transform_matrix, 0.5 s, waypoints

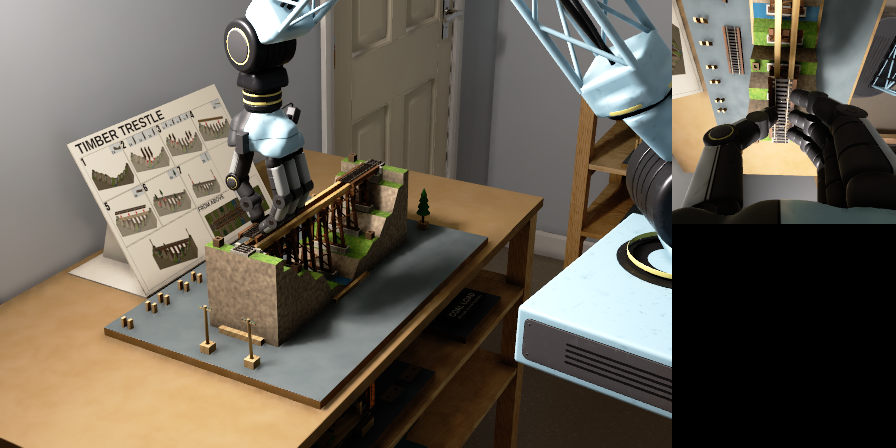R 677 125 207, 0 0 -100, -99 -13 0, 13, tips 0 -20 176, 30 16 178, 0 16 178, -30 16 178. Base. Camera -278 1166 834, 56 -72 -42, -79 -61 -1
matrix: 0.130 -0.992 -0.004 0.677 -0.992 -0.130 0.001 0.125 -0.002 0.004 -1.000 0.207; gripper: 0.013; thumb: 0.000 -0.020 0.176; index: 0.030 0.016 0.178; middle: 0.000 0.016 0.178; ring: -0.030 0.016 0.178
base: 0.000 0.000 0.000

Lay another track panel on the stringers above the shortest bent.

matrix: 0.131 -0.991 0.009 0.675 -0.991 -0.131 0.000 0.123 0.001 -0.009 -1.000 0.200; gripper: 0.000; thumb: 0.000 -0.017 0.174; index: 0.030 0.015 0.178; middle: 0.000 0.015 0.178; ring: -0.030 0.015 0.178
